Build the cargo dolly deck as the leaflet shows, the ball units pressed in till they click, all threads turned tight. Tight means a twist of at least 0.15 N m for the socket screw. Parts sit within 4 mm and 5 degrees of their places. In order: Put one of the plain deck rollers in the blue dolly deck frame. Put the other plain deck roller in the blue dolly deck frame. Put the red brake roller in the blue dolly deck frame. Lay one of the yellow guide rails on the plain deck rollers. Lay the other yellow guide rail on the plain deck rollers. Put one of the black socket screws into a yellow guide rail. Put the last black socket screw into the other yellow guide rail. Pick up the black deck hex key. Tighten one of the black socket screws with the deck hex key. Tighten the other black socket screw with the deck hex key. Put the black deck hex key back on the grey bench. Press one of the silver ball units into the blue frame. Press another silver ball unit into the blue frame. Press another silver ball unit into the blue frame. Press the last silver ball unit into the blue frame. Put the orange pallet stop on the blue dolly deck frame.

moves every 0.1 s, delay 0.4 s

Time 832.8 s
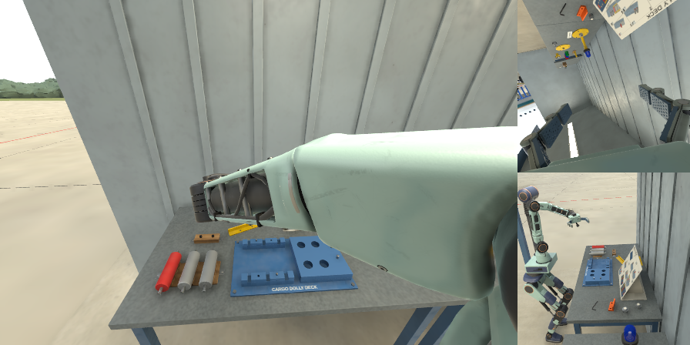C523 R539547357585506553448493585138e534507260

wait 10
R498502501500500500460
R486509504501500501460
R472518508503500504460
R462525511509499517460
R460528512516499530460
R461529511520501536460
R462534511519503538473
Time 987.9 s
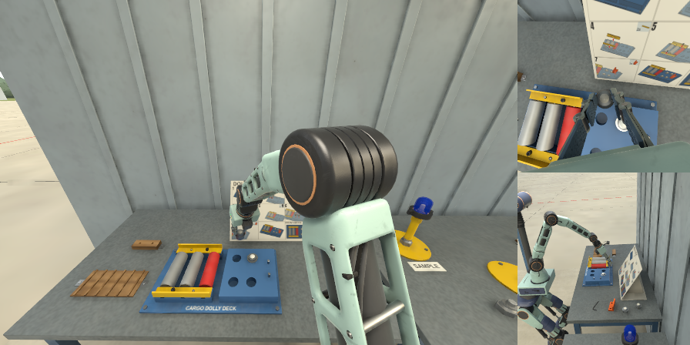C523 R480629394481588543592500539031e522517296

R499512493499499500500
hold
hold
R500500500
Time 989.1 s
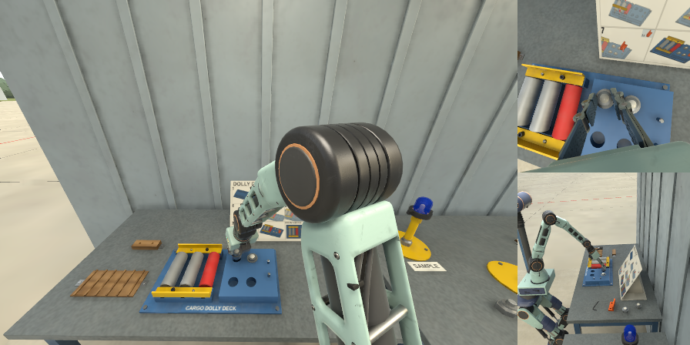C523 R478641381479588543590500544031e520516294

R500510500
R500514501
R500512501
R500509502
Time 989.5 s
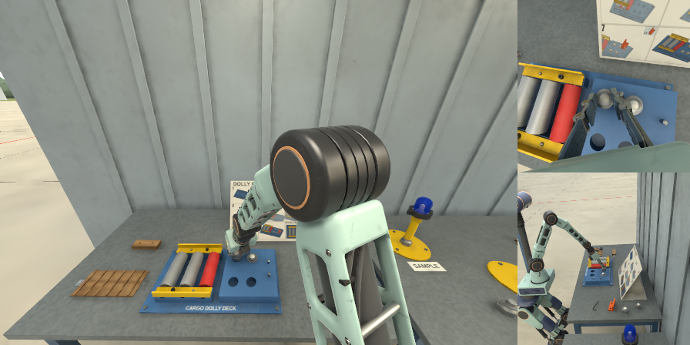C523 R478643381479588543590500544031e519517296

R500510503
R499514503
R499517504
R499517504499500499500
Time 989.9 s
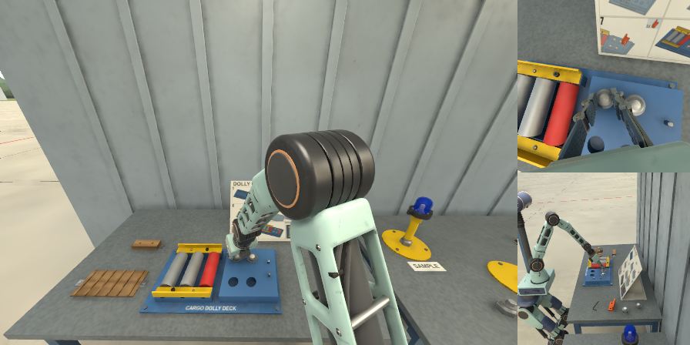C523 R478648381479588543590500544031e518519299

hold
R499512504
R500508503
R500503502
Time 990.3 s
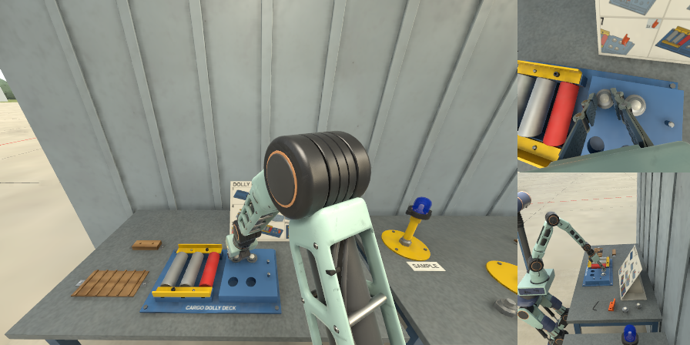C523 R477648382479587544590500544031e517520301

R500500501
R500499501
hold
hold
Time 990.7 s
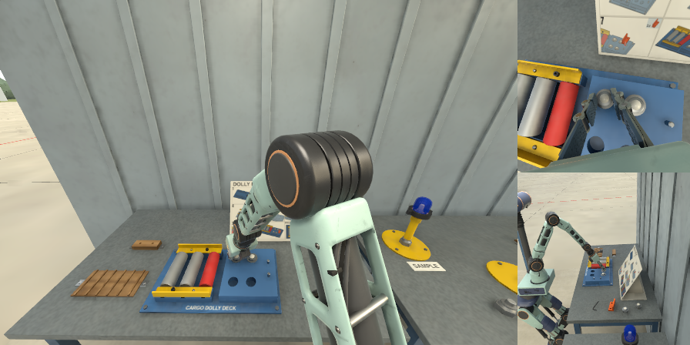C523 R477648381479588543590500544031e518519300

R500499501501500499512
hold
hold
hold
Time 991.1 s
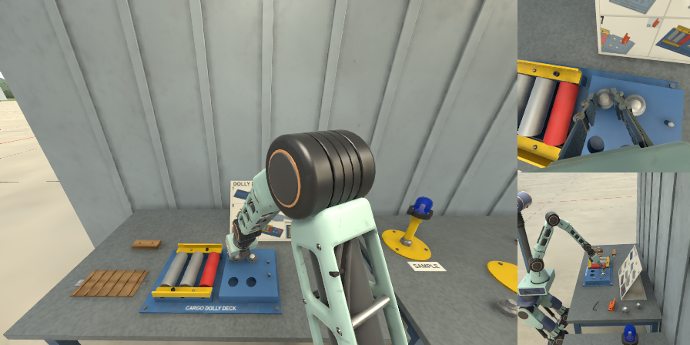C523 R478648381479588543590500544031e518519299

R501493498500500500504
R503479494
R508469486
R514466475499501500500
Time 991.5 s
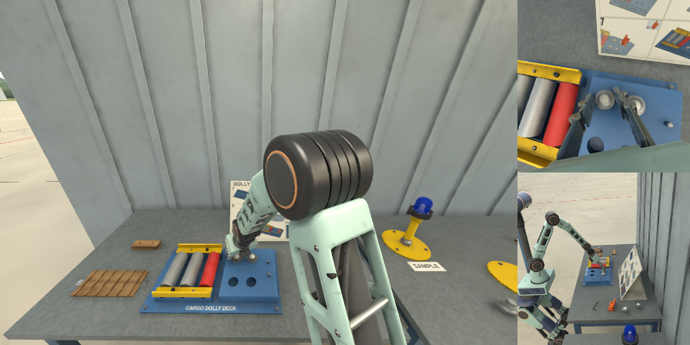C523 R478647381480588543590499544044e517519298

R525474478499504500500
R540486492499507500500
R549495507499508500500
R550498517499508500500
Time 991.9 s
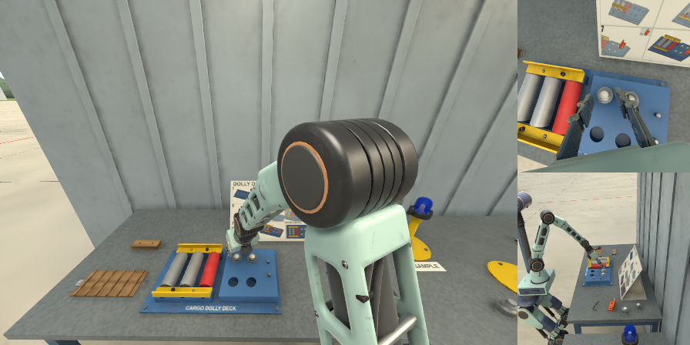C523 R479639378480588544590499544048e521515291

R549499521499508499500
R550500523499508499500
R550499525500509499500
R548499525500509499500
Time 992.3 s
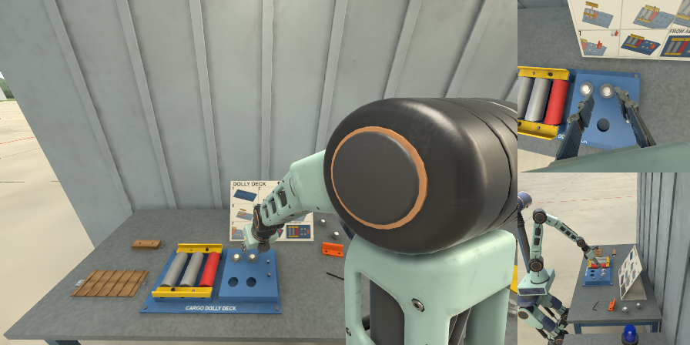C523 R498631375484588545594500534048e529511281

R547500525500509500500
R547500526500508500500
R548500527500508499500
R548500527501509499500
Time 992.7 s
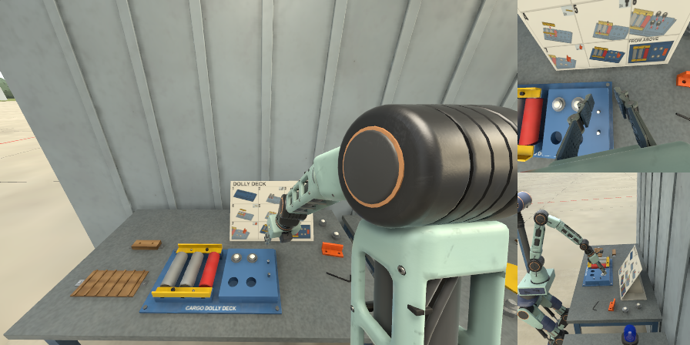C523 R520631386490589545597500522048e534512286

R547500526501509500500
R547500527501509500500
R546501528501508499500
R546501528501508499500
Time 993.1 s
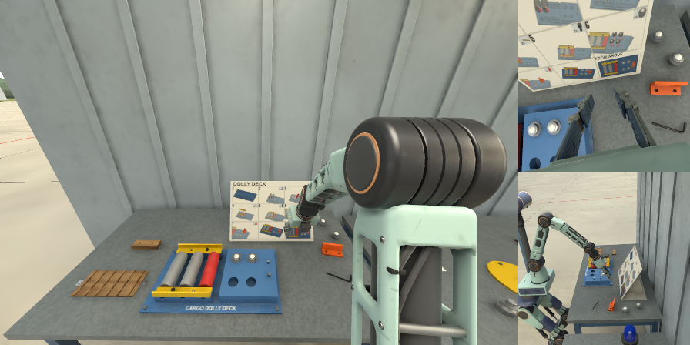C523 R540631397496589545599500510048e539515294

R545502528501508500500
R545502529502509500500
R544504531502509500500
R541505532502508500500
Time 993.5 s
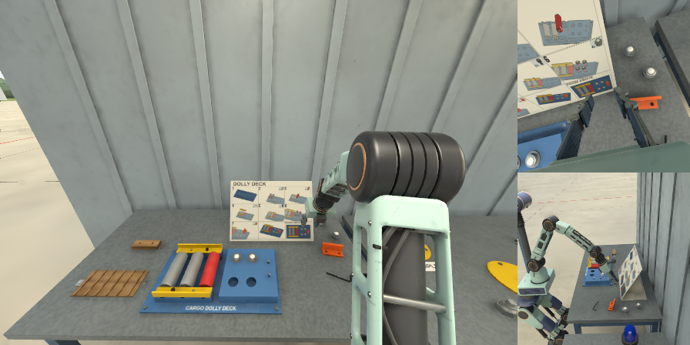C523 R561631410502589546600499497048e544520304

R538510536502508499500
R527517540502509499500
R511522538502507499500
R496524534
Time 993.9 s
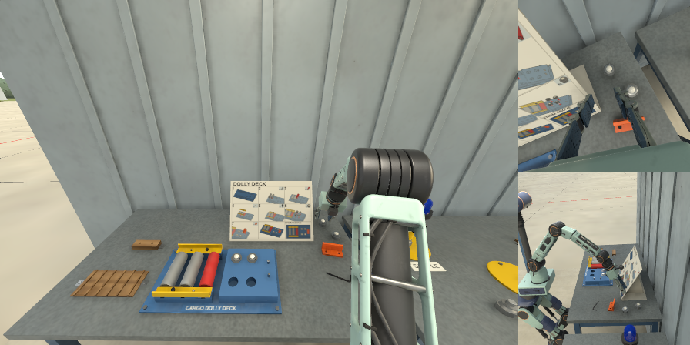C523 R581633423507588547599500484048e550528315

R491519522501501500500
R493509510
hold
hold
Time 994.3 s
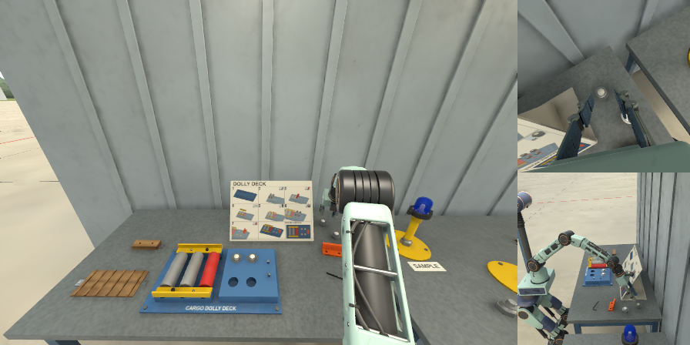C523 R590641439513587547596500474048e553544328

hold
hold
hold
hold
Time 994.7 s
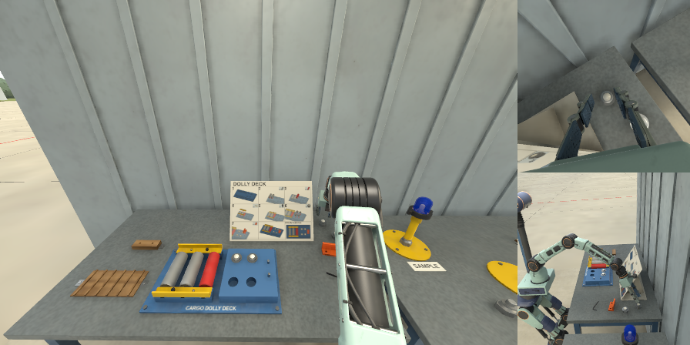C523 R588644444513587547596500473048e552550333

R499500500
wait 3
R503512501
R505524502
R504527503
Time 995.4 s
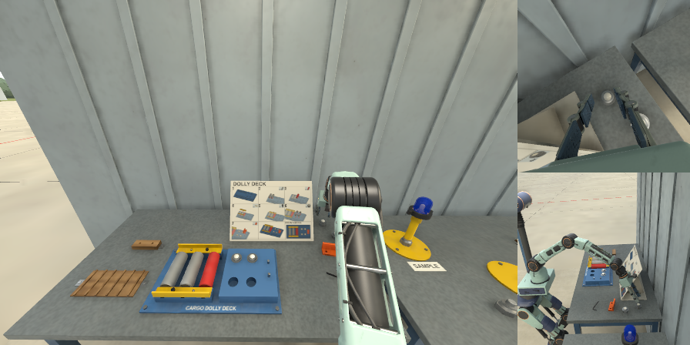C523 R587644444513587548596500473048e552549333

R502519503
R501510502
hold
R500500500
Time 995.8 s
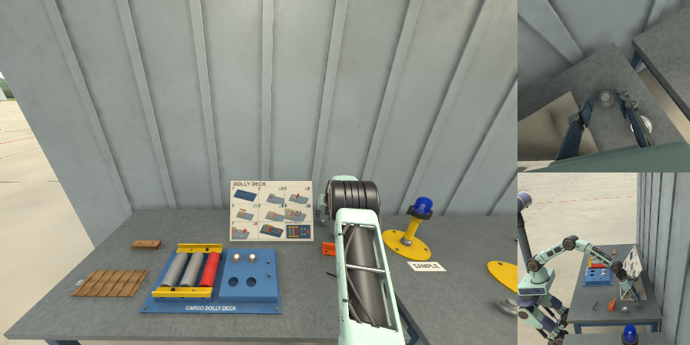C523 R589651444513587547596500473048e553552334

R499500500500500500460
R500500500500500500460
R500500500500500500460
R500500500500500500460
hold
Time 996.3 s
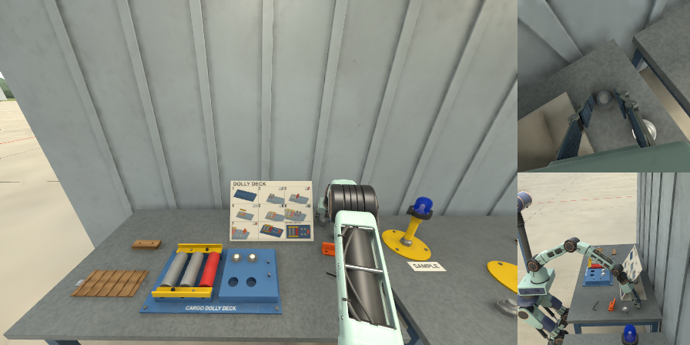C523 R589655445513587547596500473048e554556336

hold
hold
hold
R499483497
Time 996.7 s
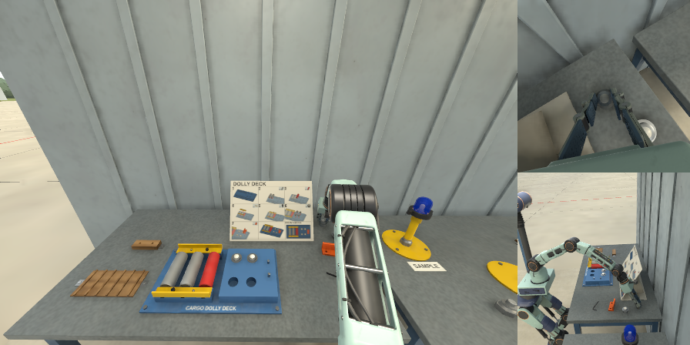C523 R589655445513587547596500473032e554556336

R498468492
R494463477500498500500
R489471461499497500500
R486477453499495500500
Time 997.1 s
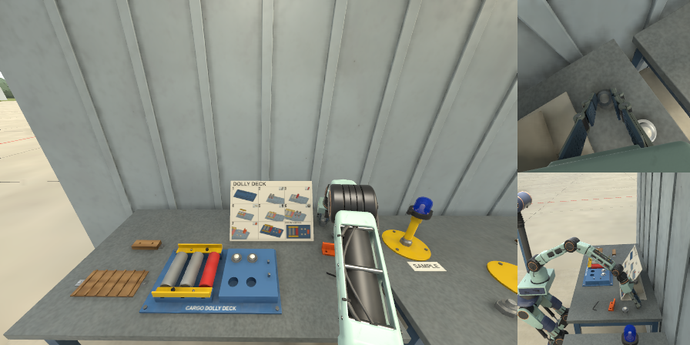C523 R589655445513587547596500473031e554556336

R485481450498492500500
R485485450498491500500
R484486451498492500500
R480487452498492500500
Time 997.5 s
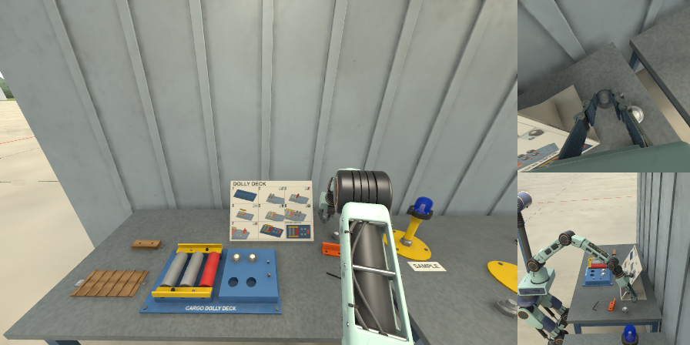C523 R586641435512587548597500475031e552541327

R476488452498492501500
R472490455499492501500
R468492457499491500500
R464495459499491500500
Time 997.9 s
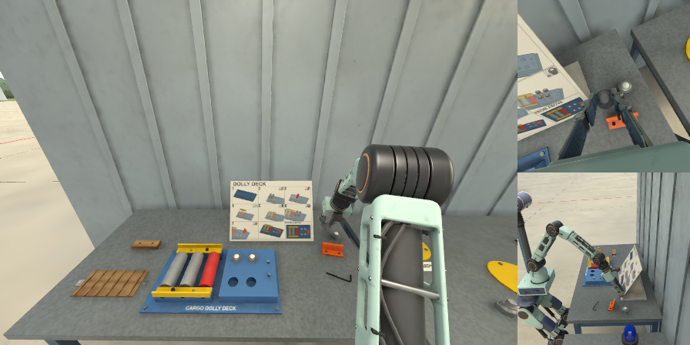C523 R580634414507587548599499487031e552525309

R461496463499492501500
R458498466498492501500
R455500468499491500500
R453501473500491500500
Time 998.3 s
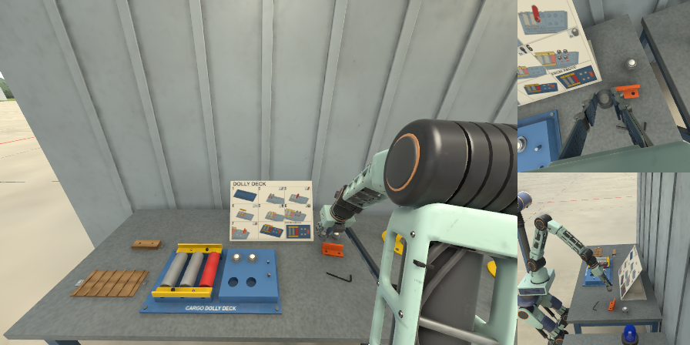C523 R568629393501588548600499500031e549515291

R451501476500491501500
R449501481499491501500
R448502485499492501500
R447502491500492501500
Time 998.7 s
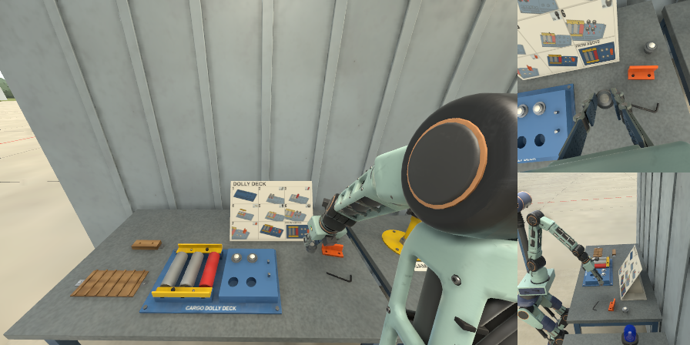C523 R550628378495588547599499512031e543510278

R446503495501491501500
R445503499501491501500
R445503501501492501500
R444503503501492501500
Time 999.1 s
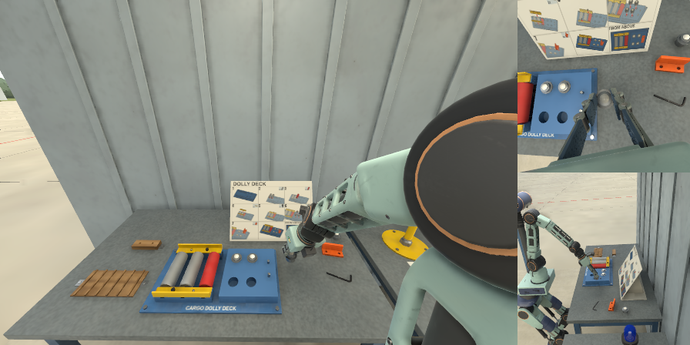C523 R528629369488588546597500525031e537508271

R445503504501492501500
R451502504501495501500
R461502503500498501500
R477502501
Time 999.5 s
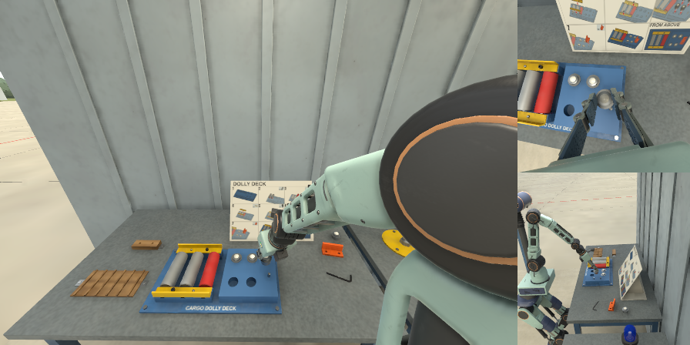C523 R505630367482587545593500537031e535509273

R493500500
R500499500
R500499500
hold
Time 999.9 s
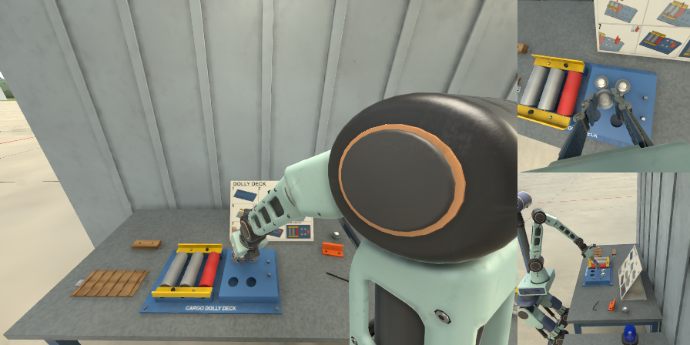C523 R484632368479587544590500544031e529510280

B499499500
B495495500
B488487501
B481479502
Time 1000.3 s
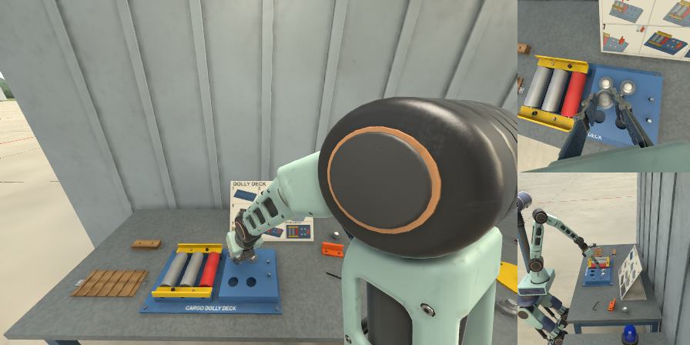C523 R481632368478587544590500544031e528511281

B477475502
B477475502
B482480502
B489488501
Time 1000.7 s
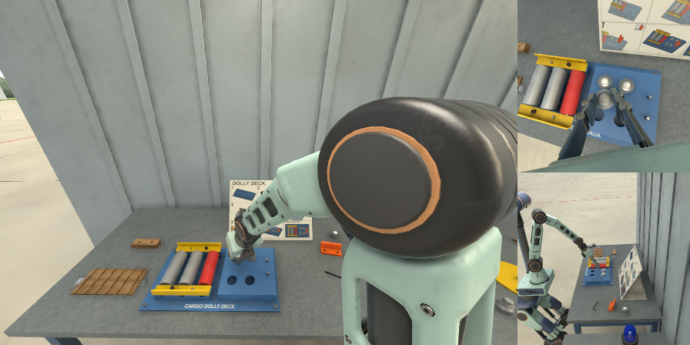C523 R482632368479587544590500544031e528511281

hold
hold
hold
hold
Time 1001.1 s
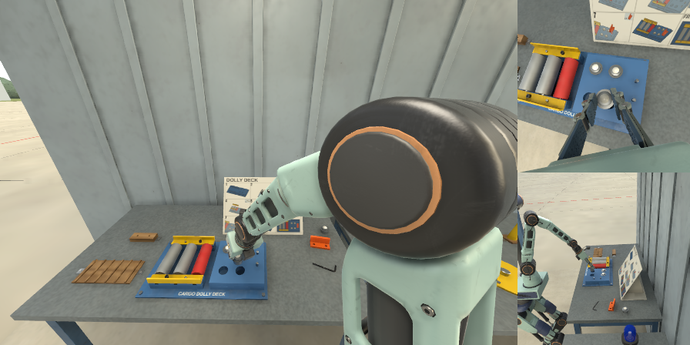C523 R481632369478587544590500544031e528511281

hold
hold
R500509500
R500518500
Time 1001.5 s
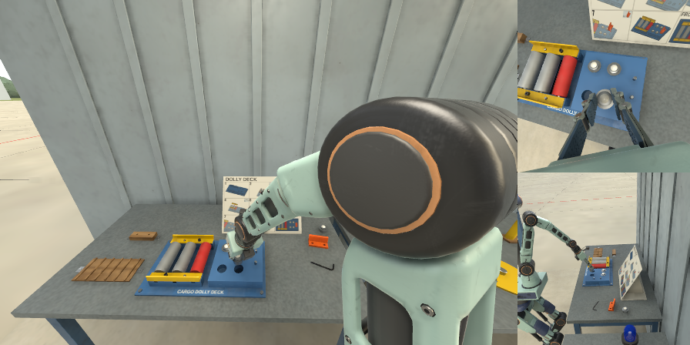C523 R482632368478587544590500544031e528511281

R500522500
R501520499
R501514499
R500509500
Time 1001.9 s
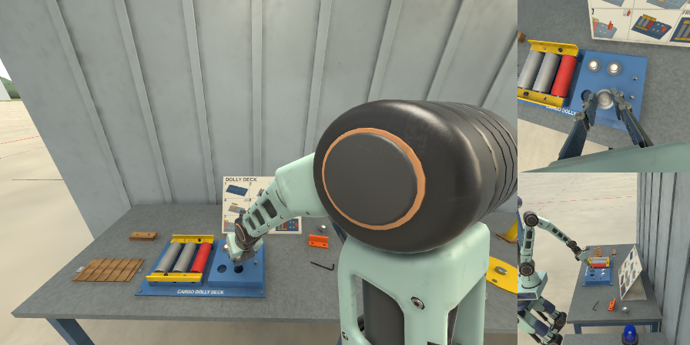C523 R481635369478587544590500544031e527511282

R500508500
R500510500
R500511500
R500510500
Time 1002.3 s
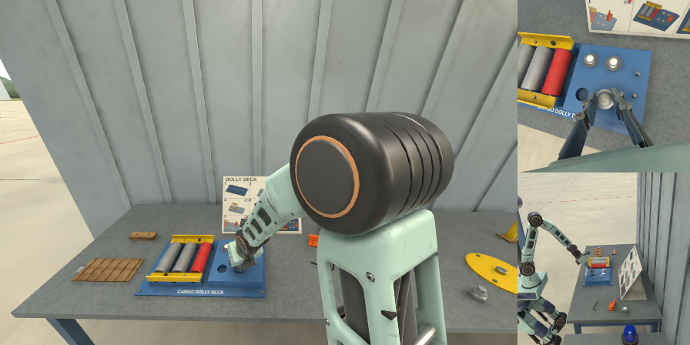C523 R482643368478587544590500544031e524513287

R500509501
R500509501
R499512502
R499515503
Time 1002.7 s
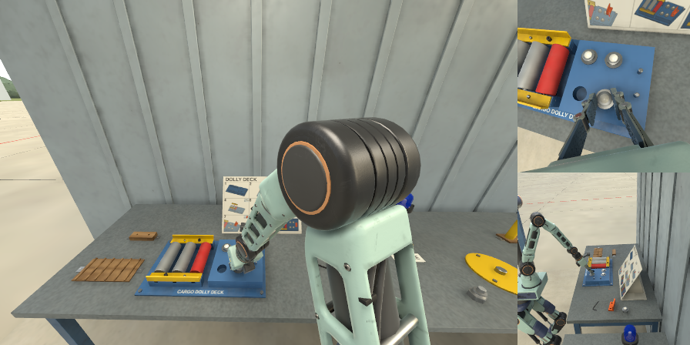C523 R482647369478587544590500544031e521515291

hold
hold
R499511502
R500506501
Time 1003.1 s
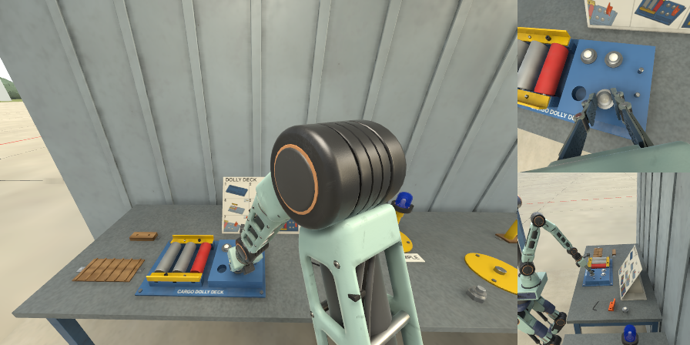C523 R481648370478587545590500544031e519516293

R500502500
R500498500
R501497500
hold
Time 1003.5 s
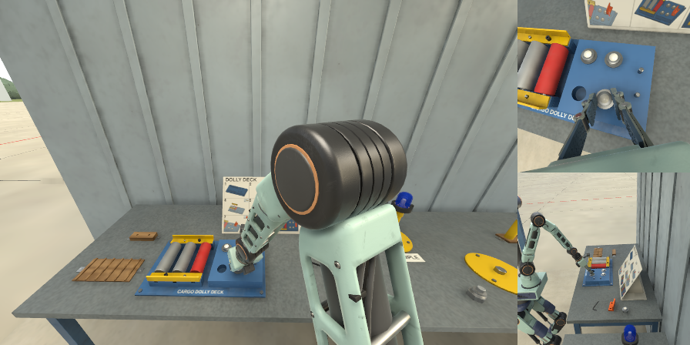C523 R481648369478586545590500544031e519516292

hold
R500497499500500500512
hold
hold
